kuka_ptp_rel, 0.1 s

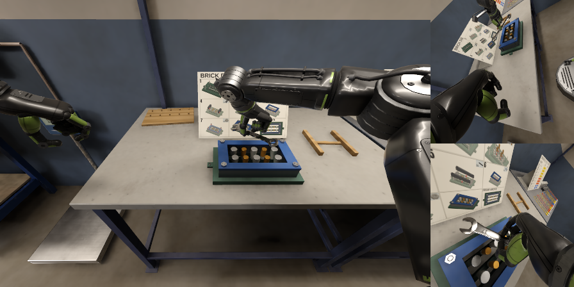R joints 115 16 -108 80 83 -102 118, 554 -126 124, 0 0 -100, 49 -87 0, 4, tips 18 33 107, 19 59 108, 6 45 63, -10 43 56, -22 42 51. L joints 99 77 -65 95 118 -92 -32, 405 362 200, 0 0 -100, -51 86 0, 13, tips 17 -27 106, 18 -67 107, 7 -44 74, -10 -40 66, -21 -39 59. Torso joints 307. Base. Camera 108 2 438, 78 0 -62, 0 -100 0

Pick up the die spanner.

R: PTP_REL {A1 0.24, A2 -0.10, A3 0.28, A4 0.92, A5 0.59, A6 -0.78, A7 1.34}
R: GRIP(0.0)
L: GRIP(13.7)
